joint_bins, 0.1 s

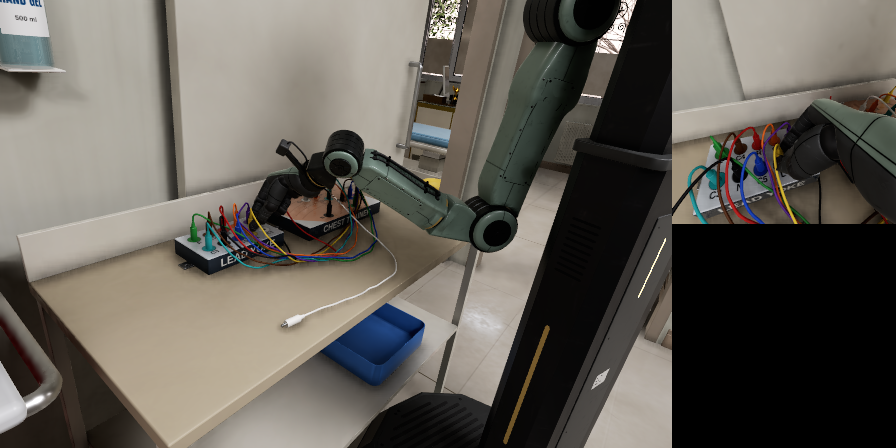R joints -65 2 117 -30 -80 86, 384 447 67, 12 56 -82, 97 -24 -2, 0, tips 18 42 149, 22 68 151, 8 54 76, -14 51 68. Torso joints 608. Base. Camera -378 748 424, 76 -51 -40, -52 -85 9

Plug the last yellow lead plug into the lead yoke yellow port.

128 128 129 128 127 128 0 128 128 128 128 128 128 128 128 128 128 128 128 128 128 128 128
